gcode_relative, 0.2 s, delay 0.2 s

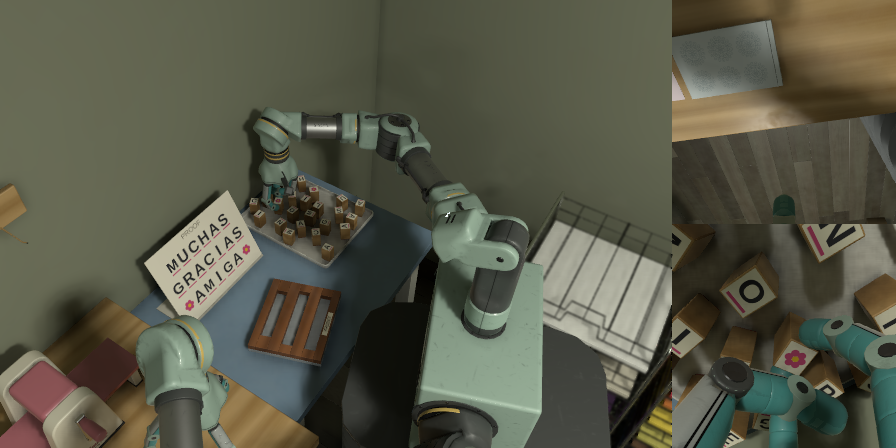R 515 -477 45, 0 0 -100, 100 5 0, 29, tips 0 27 106, 17 9 147, -18 9 147. L 411 226 248, 0 0 -100, 0 -100 0, 142, tips 0 82 147, 71 -41 147, -71 -41 147. Base. Camera 119 580 1161, 16 -66 -73, -97 -23 0

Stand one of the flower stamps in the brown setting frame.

T1 G91 G1 X-0.1 Y-0.1 Z14.2 A0.0 B0.0 C0.0 S13.5
